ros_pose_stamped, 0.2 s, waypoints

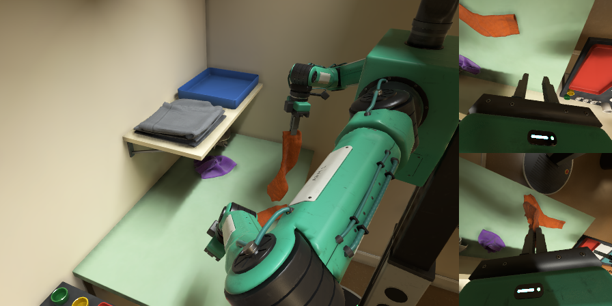R 362 -114 396, -3 16 -99, -67 73 14, 4. L 377 381 250, 42 -16 -90, 0 98 -17, 30. Base. Camera 63 836 953, 43 -71 -56, -85 -53 2
right_pose: {position: {x: 0.3622, y: -0.1143, z: 0.3962}, orientation: {x: -0.360, y: 0.930, z: 0.080, w: 0.014}}
right_gripper: {position: 0.0039}
left_pose: {position: {x: 0.3775, y: 0.3812, z: 0.2502}, orientation: {x: -0.019, y: 0.973, z: -0.086, w: 0.212}}
left_gripper: {position: 0.0303}
base: {forward: 0.0000, left: 0.0000, turn_left: 0.000}

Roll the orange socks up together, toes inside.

right_pose: {position: {x: 0.3656, y: -0.1108, z: 0.3945}, orientation: {x: -0.534, y: 0.844, z: 0.043, w: 0.024}}
right_gripper: {position: 0.0049}
left_pose: {position: {x: 0.3774, y: 0.3811, z: 0.2499}, orientation: {x: -0.018, y: 0.973, z: -0.085, w: 0.214}}
